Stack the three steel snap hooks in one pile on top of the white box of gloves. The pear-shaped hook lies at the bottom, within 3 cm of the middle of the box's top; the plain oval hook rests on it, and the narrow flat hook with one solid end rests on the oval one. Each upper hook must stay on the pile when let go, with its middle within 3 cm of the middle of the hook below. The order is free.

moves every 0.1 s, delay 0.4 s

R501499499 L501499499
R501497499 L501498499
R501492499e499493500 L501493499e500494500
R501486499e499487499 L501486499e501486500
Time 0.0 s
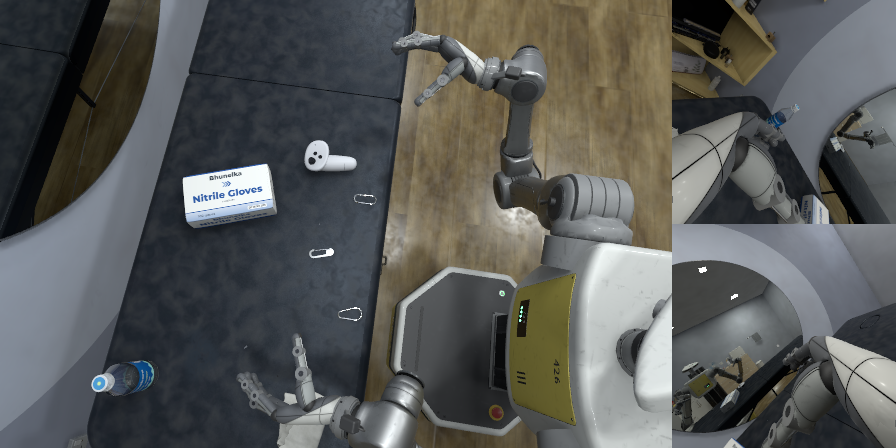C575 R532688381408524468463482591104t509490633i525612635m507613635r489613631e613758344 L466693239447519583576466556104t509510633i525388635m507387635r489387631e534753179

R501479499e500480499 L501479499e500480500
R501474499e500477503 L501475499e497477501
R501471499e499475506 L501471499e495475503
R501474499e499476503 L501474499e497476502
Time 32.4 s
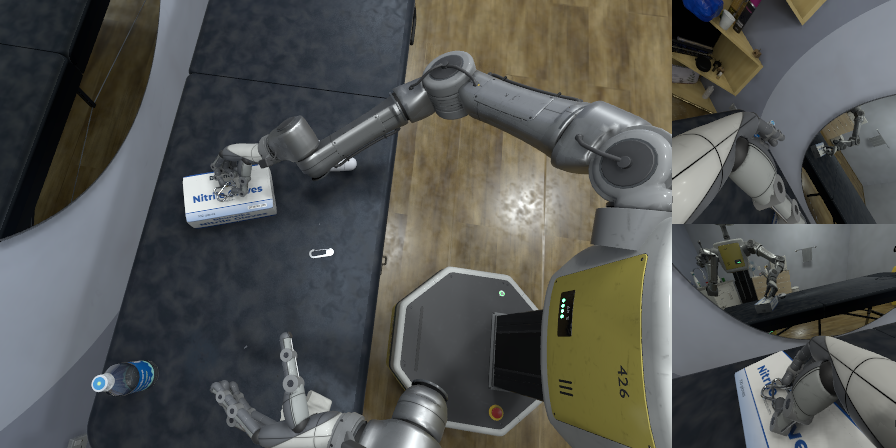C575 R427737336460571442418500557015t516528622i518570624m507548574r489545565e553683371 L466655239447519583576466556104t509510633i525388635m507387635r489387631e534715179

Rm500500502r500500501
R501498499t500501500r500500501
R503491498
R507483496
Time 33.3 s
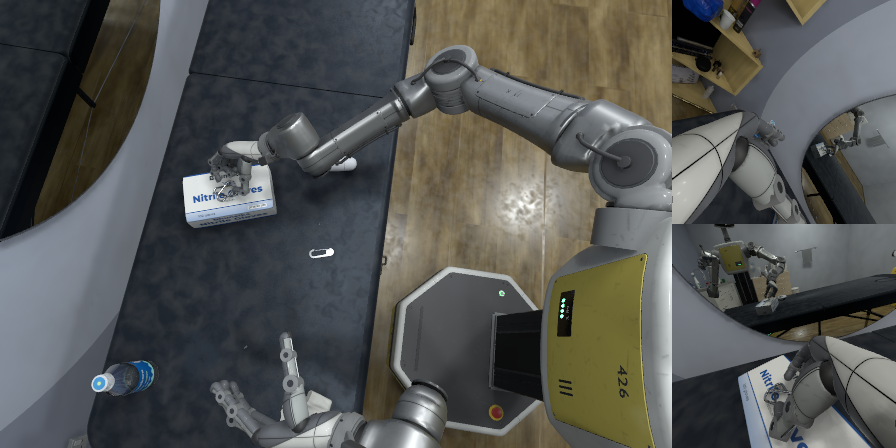C575 R429733336460571442418500557020t515525622i517576624m507547580r489544571e554681373 L466655239447519583576466556104t509510633i525388635m507387635r489387631e534715179

R554504474495517506500e551549470
R555506473497518505500e549546464
R555508473497518504500e546542459
R555510473498518503500e545538455
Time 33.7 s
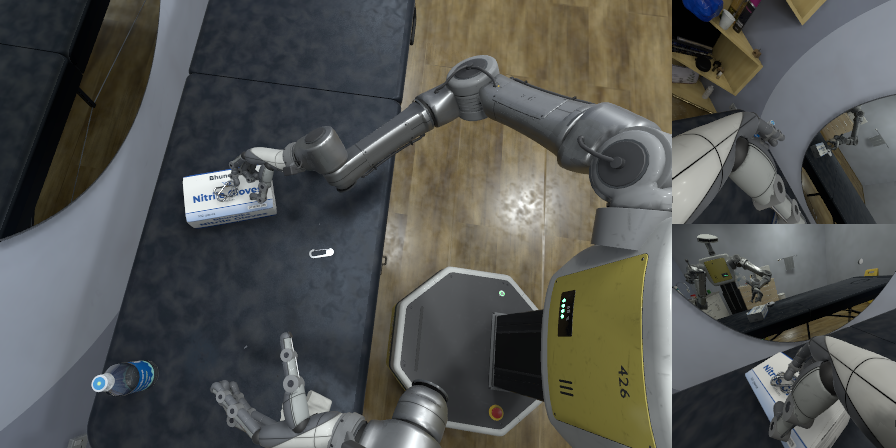C575 R445728329445564446430500571020t515525622i517576624m507547580r489544571e575697370 L466654239447519583576466556104t509510633i525388635m507387635r489387631e534715179

R554512473498518503500e544533451
R554512472499518502500e541527449
R553512472500518500500e537522449
R549512474501517498500e532517452
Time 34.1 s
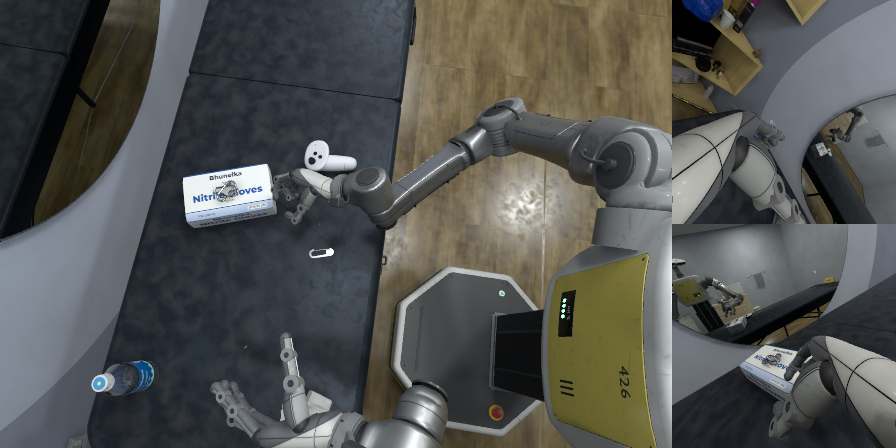C575 R467731319430558459450500587020t515525622i517576624m507547580r489544571e595714355 L466655239447519583576466556104t509510633i525388635m507387635r489387631e534715179

R544513477501515497500e527513457
R536512481500511498500e523508467
R529510485500508499500e519504477
R522508488
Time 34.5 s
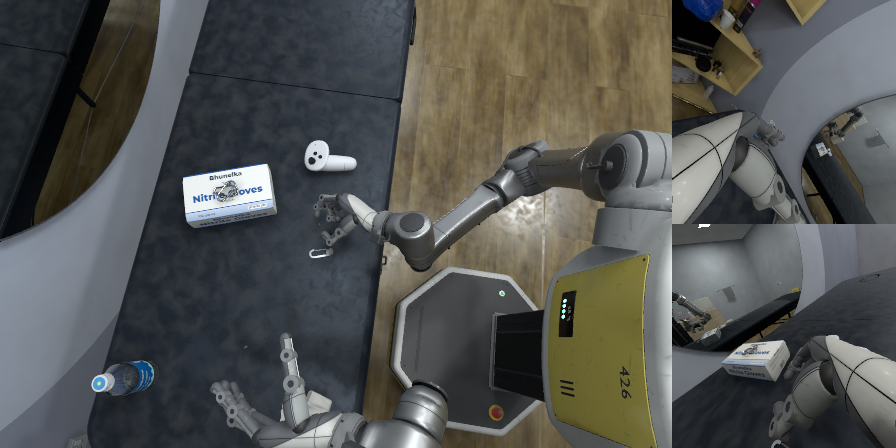C575 R486735311421557476471500596020t515525622i517576624m507547580r489544571e609722340 L466654239447519583576466556104t509510633i525388635m507387635r489387631e534715179

R516506492
R509504496
hold
R501500499
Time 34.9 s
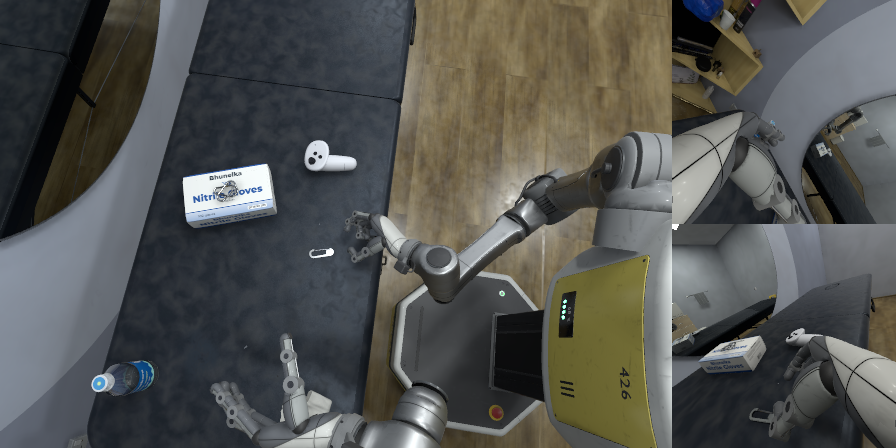C575 R502740304420559490487500599020t515525622i517576624m507547580r489544571e619725326 L466655239447519583576466556104t509510633i525388635m507387635r489387631e534715179

hold
R499500499
R489501499500500498500
R477504498500500495500
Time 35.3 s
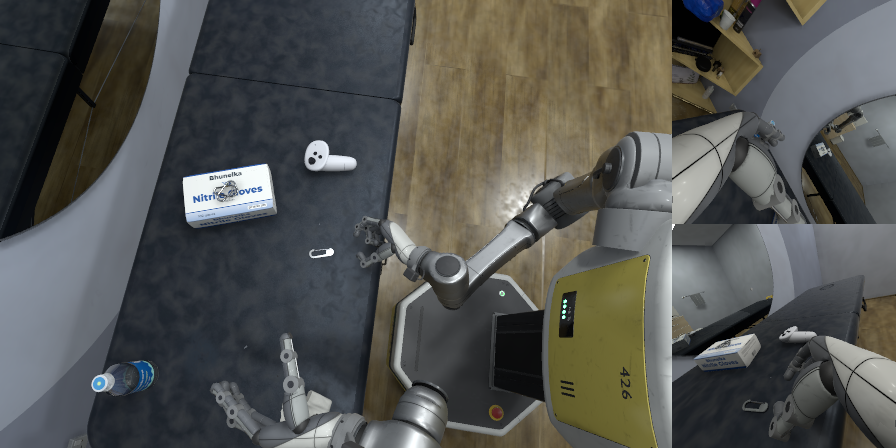C575 R506742302420559491488500599020t515525622i517576624m507547580r489544571e623725324 L466655239447519583576466556104t509510633i525388635m507387635r489387631e534715179

R469508497501500493500e463507490
R467512496501500492500e460505490
R470515497501500492500e464503491
R476517497501500493500e471502491
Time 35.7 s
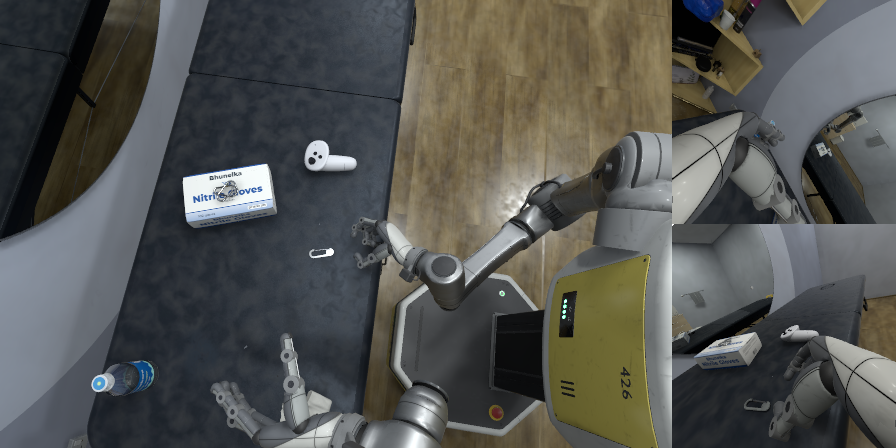C575 R503742301421561490488500599020t515525622i517576624m507547580r489544571e621725324 L466654239447519583576466556104t509510633i525388635m507387635r489387631e534715179

R485518498e482501495
R492517499e491501498
R497513500e497500499
R500508500e498500500
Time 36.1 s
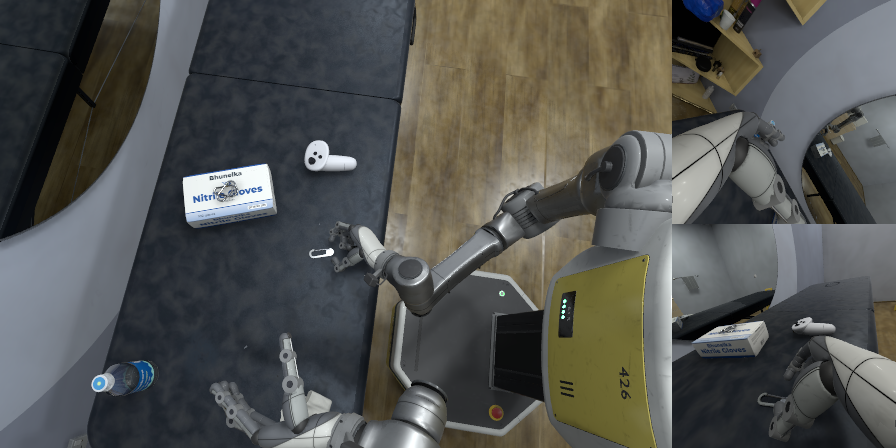C575 R490749300428569492488500599020t515525622i517576624m507547580r489544571e606728319 L465655239447519583576466556104t509510633i525388635m507387635r489387631e534715179

R501504500
hold
hold
Rt500502500i500498500
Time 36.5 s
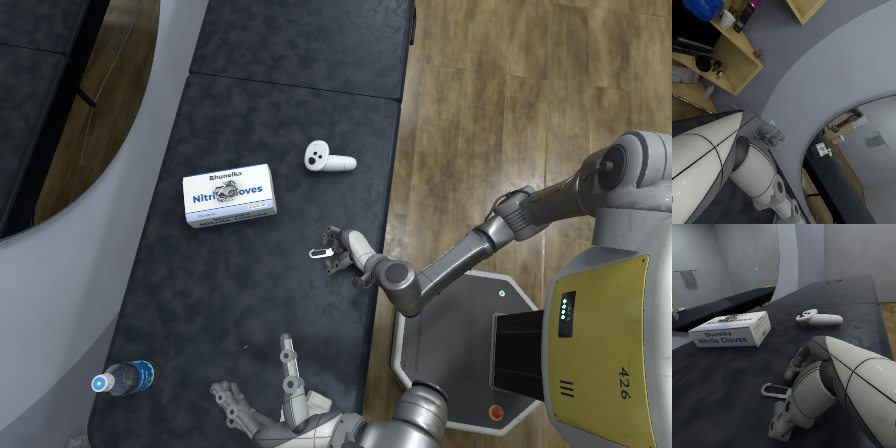C575 R486755300430571492488500599020t515525622i517576624m507547580r489544571e601728318 L466654239447519583576466556104t509510633i525388635m507387635r489387631e534715179

R501501500t501505500i501495500
Ri501495500
Rt501505500i501495500
Rt501504500i501495500
Rt501504500i500495500
Rt501504500i500495500
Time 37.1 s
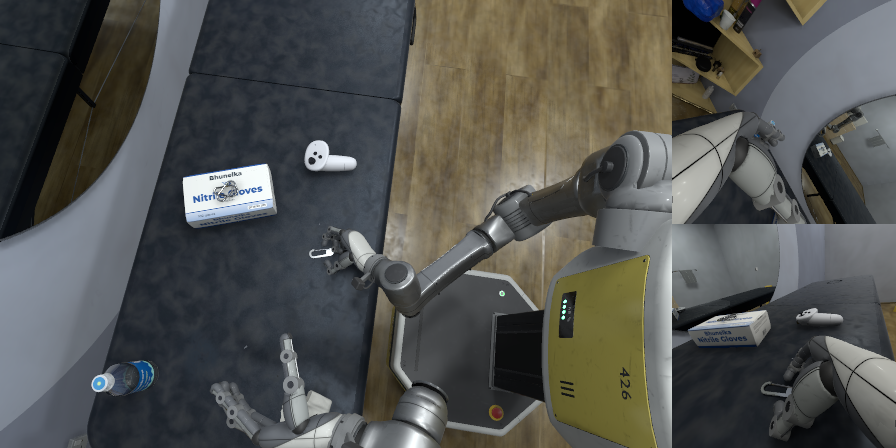C575 R486756299430571492488500599016t516528622i518573624m507547580r489544571e601728318 L466655239447519583576466556104t509510633i525388635m507387635r489387631e534715179

Rt501504500i500495500
Rt501504500i501495500
Rt501504501i501495500
Rt500501500i500498499
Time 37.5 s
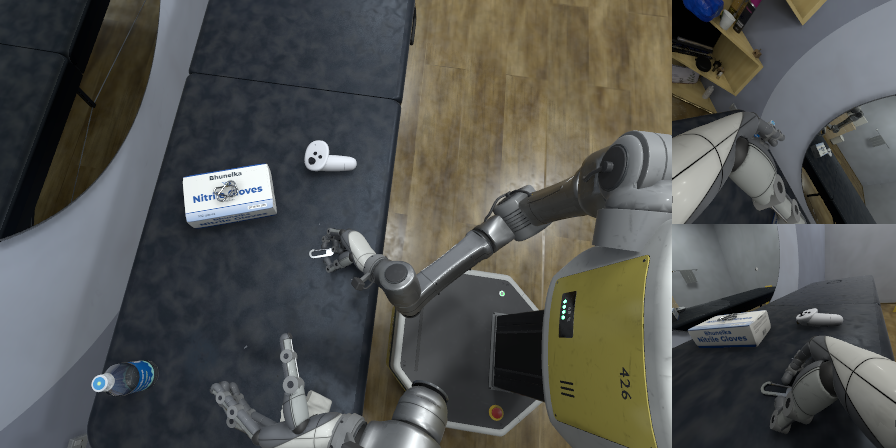C575 R486756300430571492488499599007t517533622i518567624m507547580r489543571e601728318 L466655239447519583576466556104t509510633i525388635m507387635r489387631e534715179

Rt500504498i500495497m500500497r500500498
Rr500500497
Rt501506498i501494498m500500496
Rm500500497r500500497
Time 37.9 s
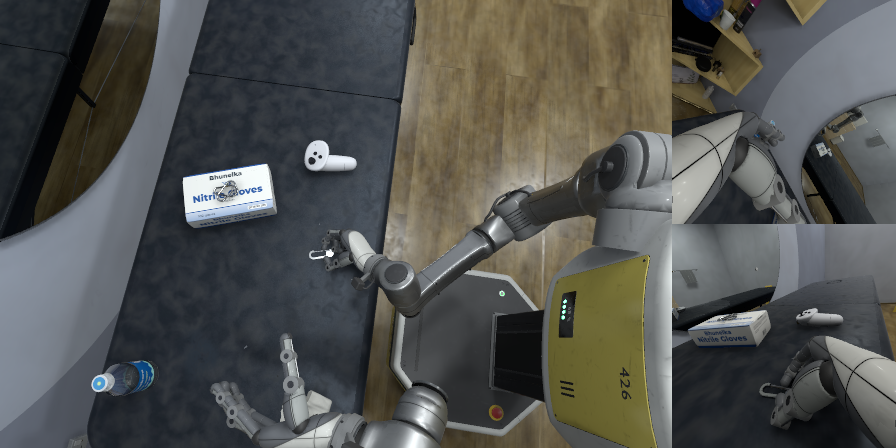C575 R486756300430571492488499599003t517536623i519564625m507547580r489543571e601728318 L466655239447519583576466556104t509510633i525388635m507387635r489387631e534715179

Rm500500497r501500497
Rm500500497r501500497
Rm500500497r500500497
R501500499
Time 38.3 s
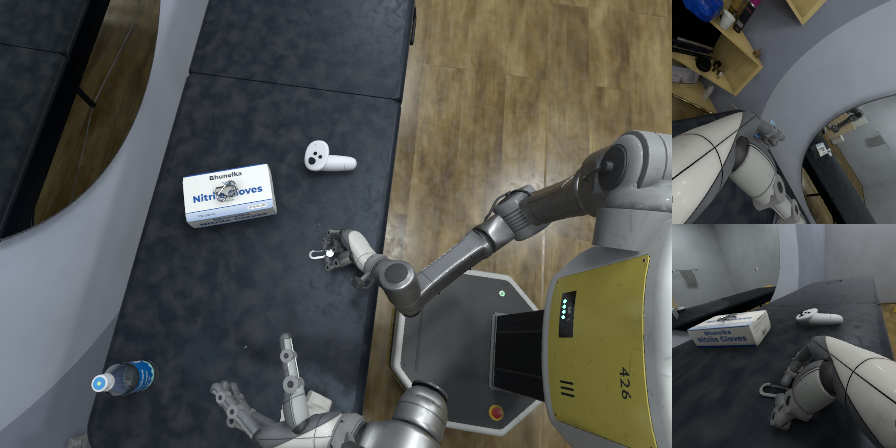C575 R486756300430571492488499599003t517535622i519563624m507547577r489544569e601728318 L466655239447519583576466556104t509510633i525388635m507387635r489387631e534715179

R501495499m500501498r500501498
R500488500
R499479501499501501500i501495498r500501499
R498473502499501502500t501504499i501496498m500500501
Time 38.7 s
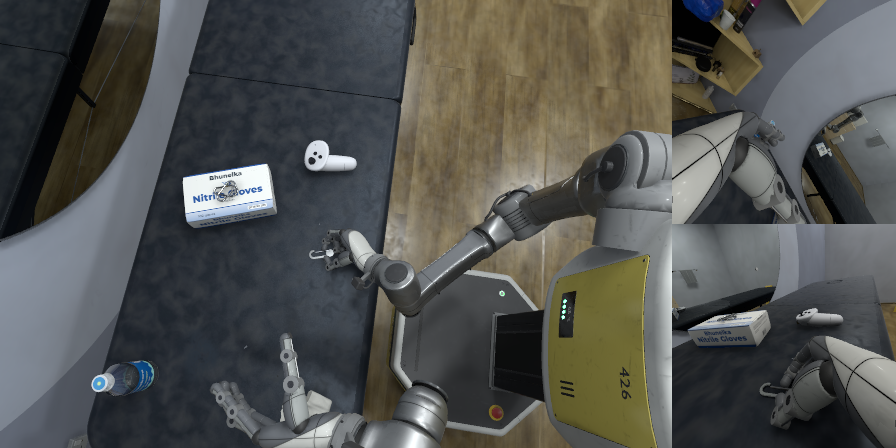C575 R486756300430571492488500599003t517536622i519563624m507547573r489544565e601728318 L466655239447519583576466556104t509510633i525388635m507387635r489387631e534715179

R494468504500501506500r500500501e492499504
R488466508500501510500e489498508
R478466515499502511500m500500501e483497510
R468469521499502511500e476496510
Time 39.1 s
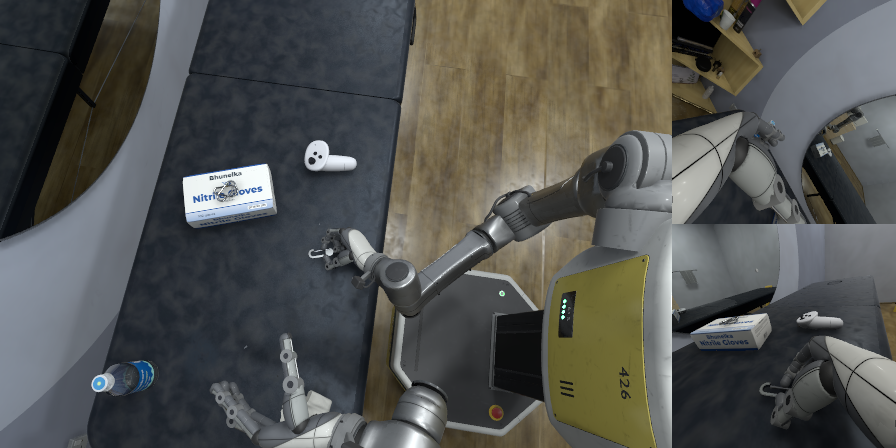C575 R486752300430571492488500599003t517536622i519563625m507548571r489545564e601728318 L466655239447519583576466556104t509510633i525388635m507387635r489387631e534715179

R459473525499502508500e466495510
R456479527500502503500e460493509
R453484528500502501500e457490509
R452489530500502500500e456487509
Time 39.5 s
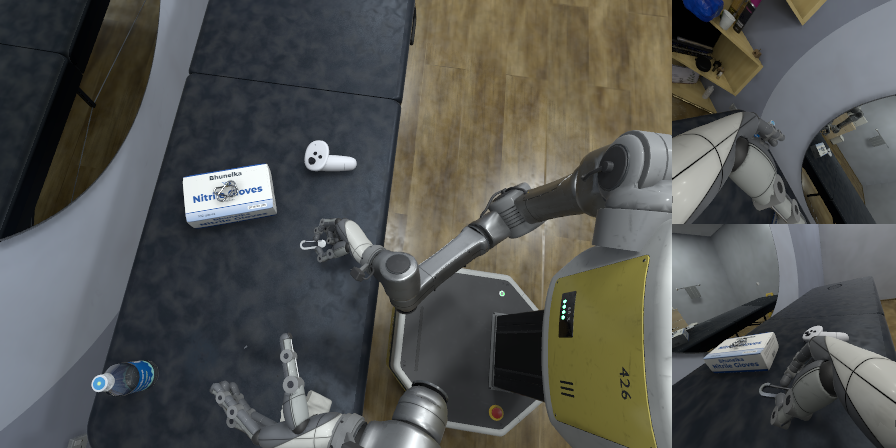C575 R481738303422562492490500600004t517536623i519563625m507548572r489545565e597727320 L466654239447519583576466556104t509510633i525388635m507387635r489387631e534715179

R452493530500502497500t501505498e454485508
R453495529501502493500i501494497e452482507
R456497527501502490500t501506498m500500499r500500499e452480504
R462499524501502488500e454479502
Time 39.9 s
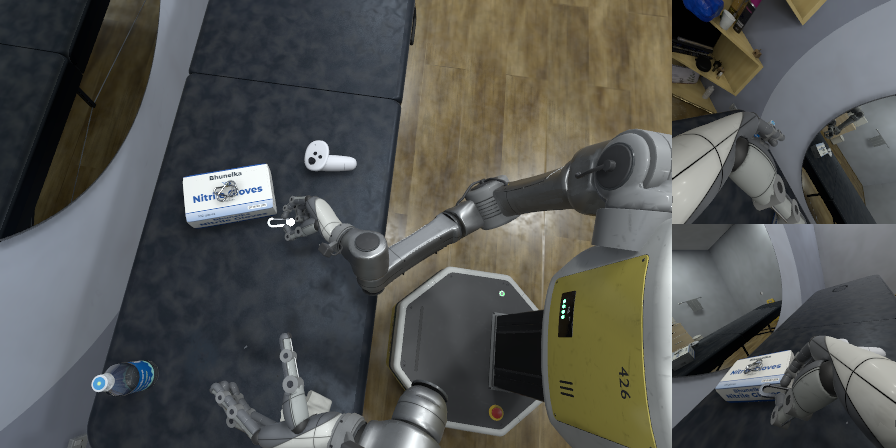C575 R462729314418557494493500600004t517536623i519563625m507548573r489545565e582725324 L466655239447519583576466556104t509510633i525388635m507387635r489387631e534715179

R468501519500502490500e462481501
R473503516500501494500r500500499e470483501
R480503513
R487503510
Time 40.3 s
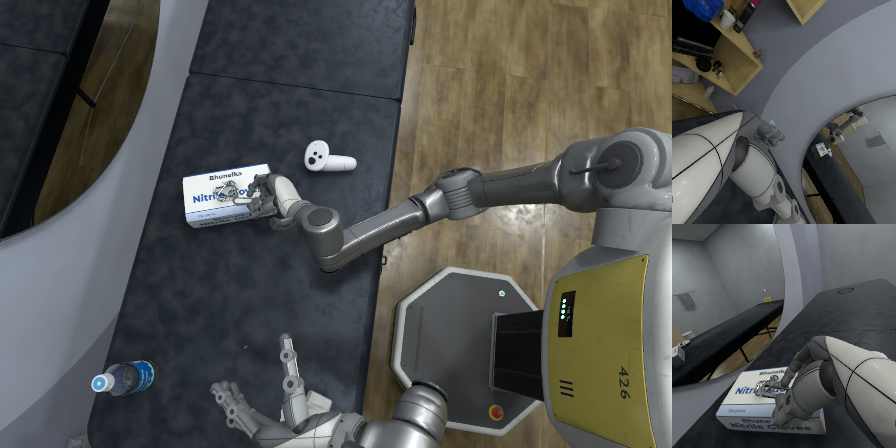C575 R440727327424565497496500600003t517536622i519563624m507548572r489545564e558715327 L466655239447519583576466556104t509510633i525388635m507387635r489387631e534715179

R494502505
Rt501505499i500495498
Rt501504499i500496498r500500501
Rm500500501
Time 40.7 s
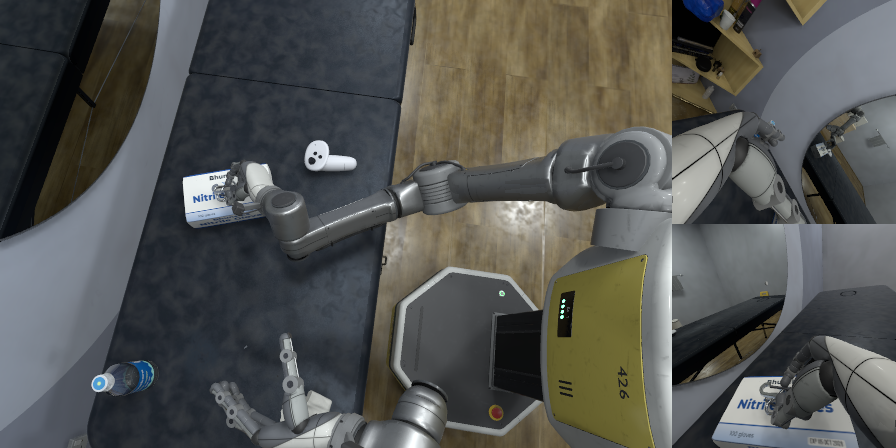C575 R429729334429571498497500600003t517536622i519563624m507548572r489545563e550710327 L466655239447519583576466556104t509510633i525388635m507387635r489387631e534715179

hold
Rr500500501
R501500500
hold
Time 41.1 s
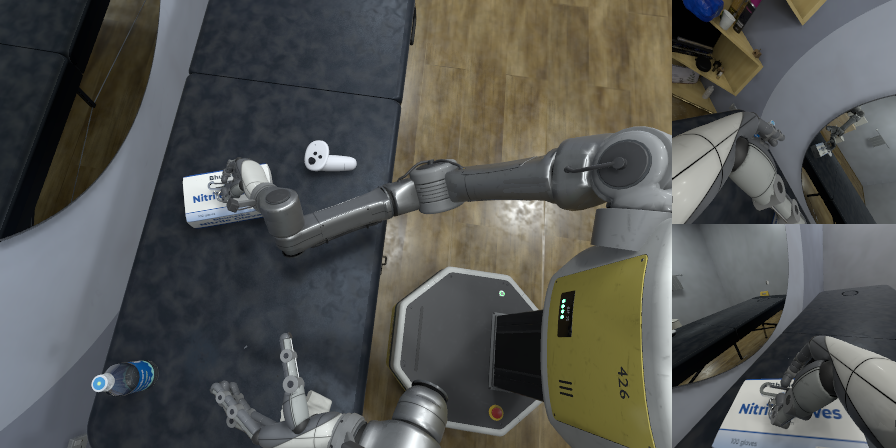C575 R428729335429571498497500600003t517536623i519563625m507548572r489545564e549710327 L466655239447519583576466556104t509510633i525388635m507387635r489387631e534715179

hold
hold
R501505501
R501511501
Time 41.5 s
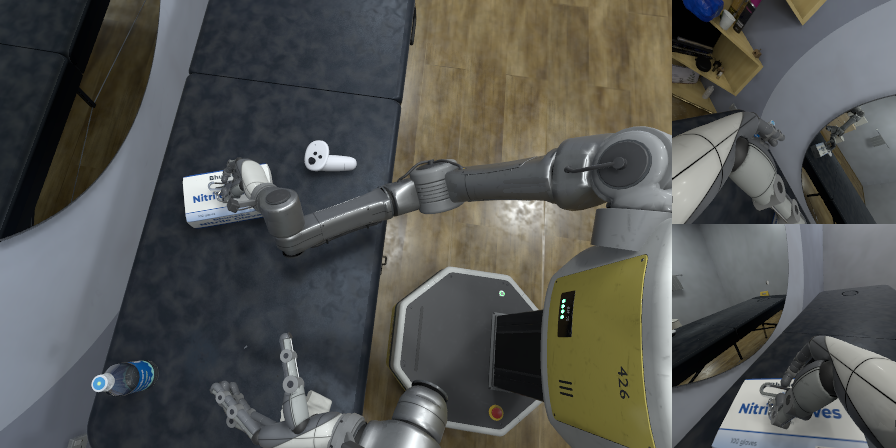C575 R428730335429571498497500600003t517536623i518564625m507548573r489545565e549710327 L466655239447519583576466556104t509510633i525388635m507387635r489387631e534715179

R501513500
R501511500
R501508500
R501505500
R501502500
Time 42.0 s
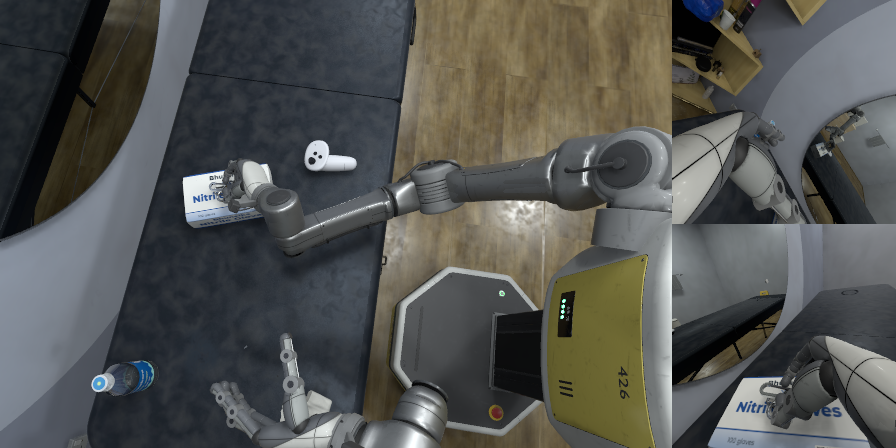C575 R428732335429571498497500600003t517536623i518564625m507548573r489545565e550710327 L466655239447519583576466556104t509510633i525388635m507387635r489387631e534715179

hold
hold
R501499500t501503499i501496499
R501500499t500501500i500499500
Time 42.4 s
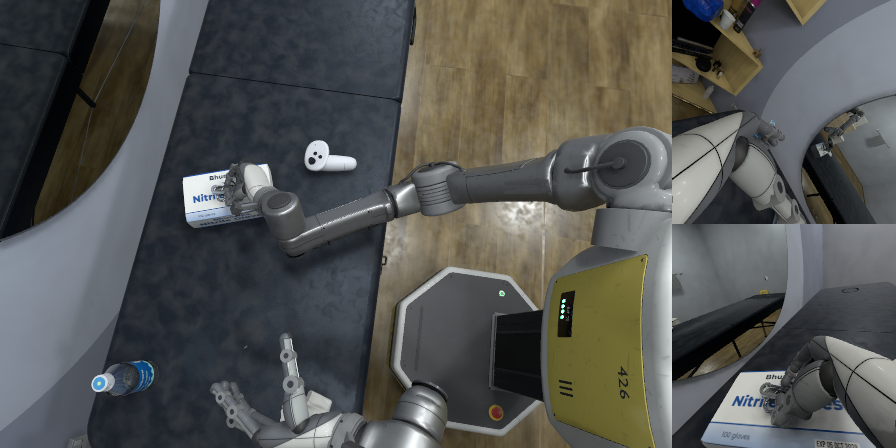C575 R428736335429571498497500600003t517536623i518564625m507548573r489545565e550711326 L466655239447519583576466556104t509510633i525388635m507387635r489387631e534715179

Rt500499500i500501500
R501499500
R501498500t500498500i500501500
R501497500i500502500
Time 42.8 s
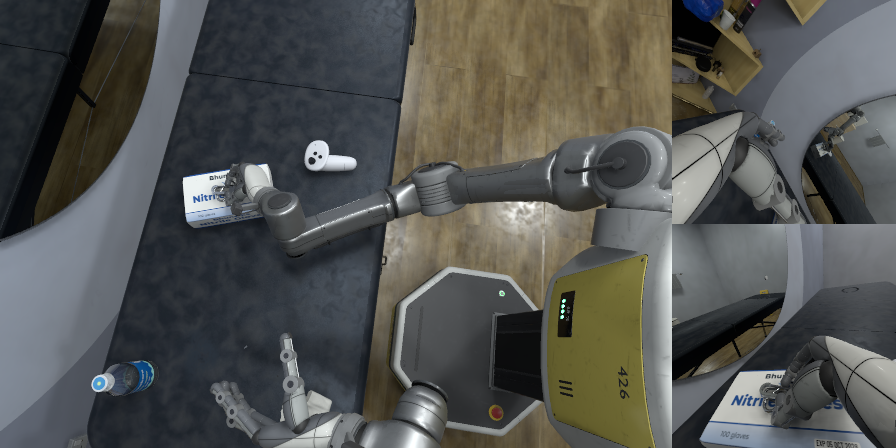C575 R428737335429571498497500600004t517536623i519564625m507548573r489545565e550711326 L466655239447519583576466556104t509510633i525388635m507387635r489387631e534715179

R501494500t499497500i499504500m500500502r500499502
R501493500t499494499i499507499m500499505r500499504
R501494500t499491500i499509499m499499505r500499505
Rt499493500i499508499m499500504
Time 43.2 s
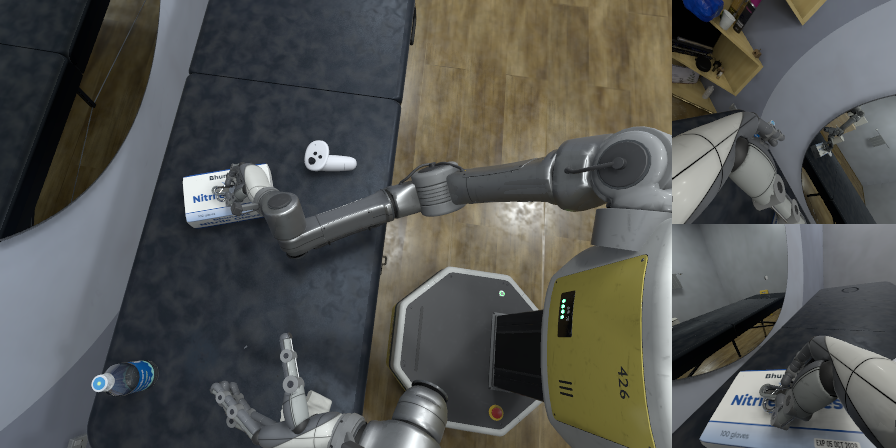C575 R428737335429571498497500600006t517534623i519565625m507548573r489545565e550711326 L466655239447519583576466556104t509510633i525388635m507387635r489387631e534715179

Rm500500503r500500502
Rm500500502r500500501
R501498499
R502490499
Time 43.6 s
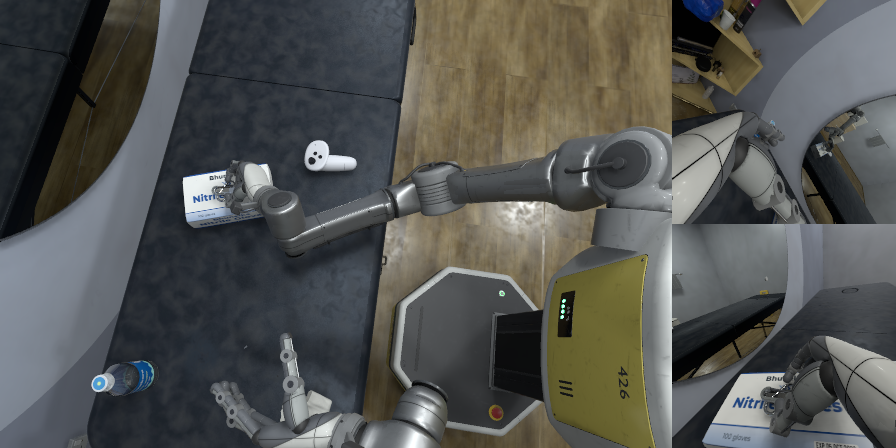C575 R428735335429571498497500600018t516526623i517575624m507547578r489544570e550711327 L466655239447519583576466556104t509510633i525388635m507387635r489387631e534715179

R504481499e498497504
R510473498500500501500e502499506
R517470497500500502500e508503506
R529469495500500504500e518509506
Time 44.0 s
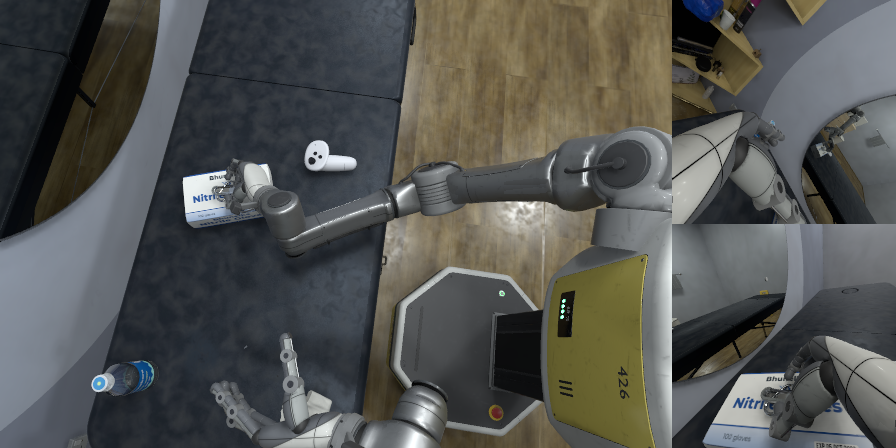C575 R428734335429571498497500600020t515525623i517577624m507547580r489544571e550711326 L466655239447519583576466556104t509510633i525388635m507387635r489387631e534715179

R539470493500500506500e527513506
R546474492500500507500e534516504
R549479491500500506500e537516503
R547484491500500506500e536514502
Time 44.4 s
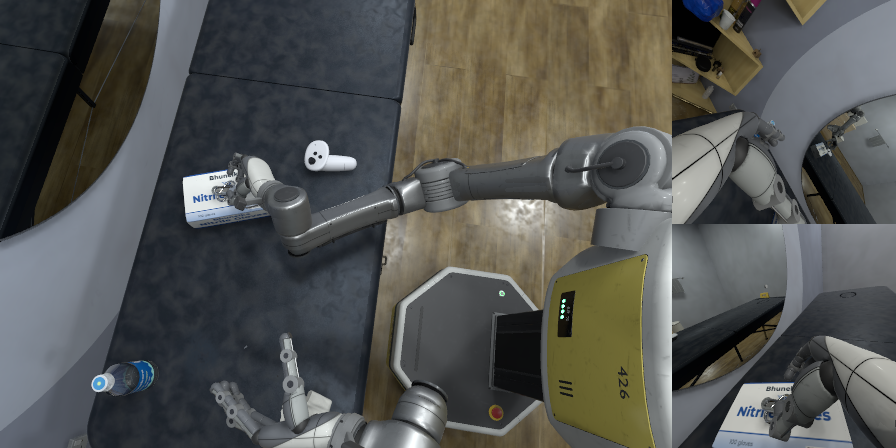C575 R435722334427569498497500600021t515525623i517577624m507547580r489544571e554712329 L466655239447519583576466556104t509510633i525388635m507387635r489387631e534715179

R542488492500500505500e533512501
R534492494500500504500e527509500
R527495495500501503500e521506500
R516497497e512503500
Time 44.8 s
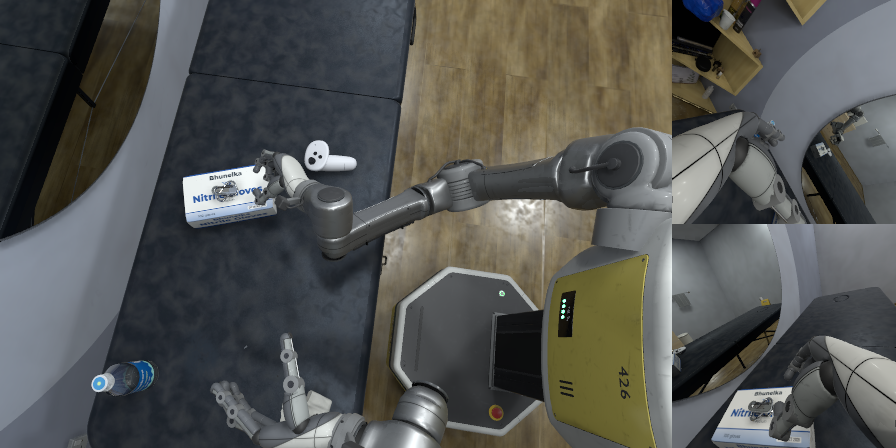C575 R452713331422562498497500600021t515525623i517577624m507547580r489544571e566718331 L466654239447519583576466556104t509510633i525388635m507387635r489387631e534715179

R506499498500500501500e504501500
hold
hold
hold
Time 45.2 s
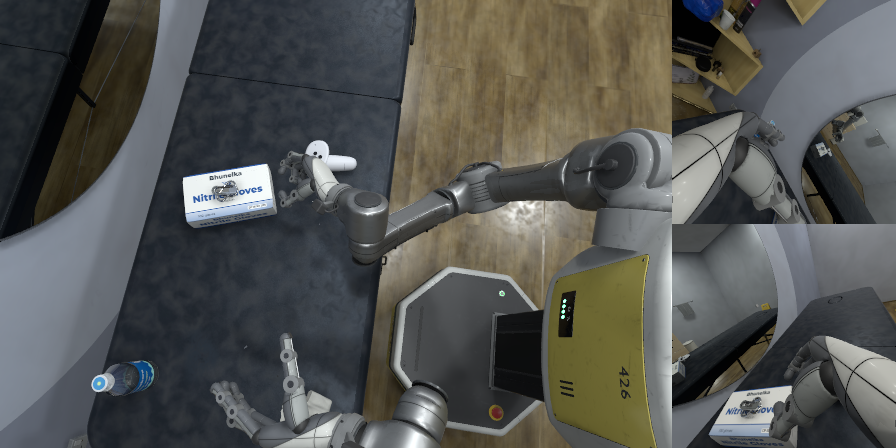C575 R465710328419558498498500600021t515525623i517577624m507547580r489544571e579722331 L466654239447519583576466556104t509510633i525388635m507387635r489387631e534715179

R501498500
hold
R501499500
hold
hold
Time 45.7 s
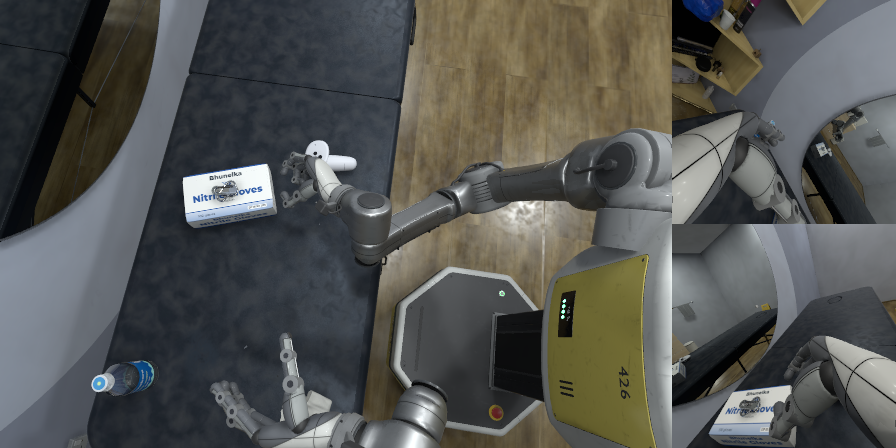C575 R465710328418558498497500600021t515525623i517577624m507547580r489544571e579722331 L466655239447519583576466556104t509510633i525388635m507387635r489387631e534715179

hold
hold
hold
hold
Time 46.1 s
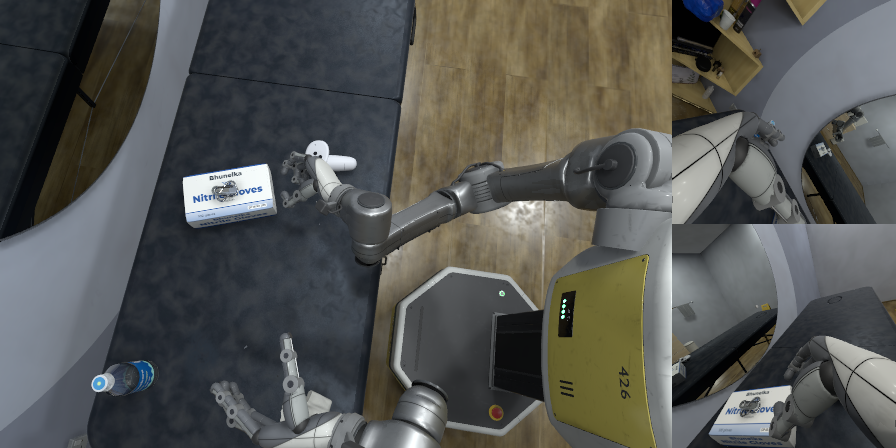C575 R465710328418558498497500600021t515525623i517577624m507547580r489544571e579722331 L466655239447519583576466556104t509510633i525388635m507387635r489387631e534715179

hold
hold
hold
hold
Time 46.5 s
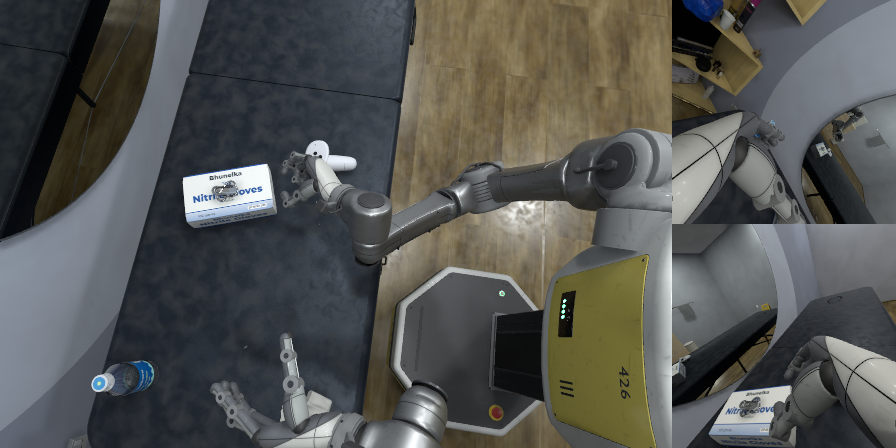C575 R465710328418558498497500600021t515525623i517577624m507547580r489544571e579722331 L466655239447519583576466556104t509510633i525388635m507387635r489387631e534715179

done
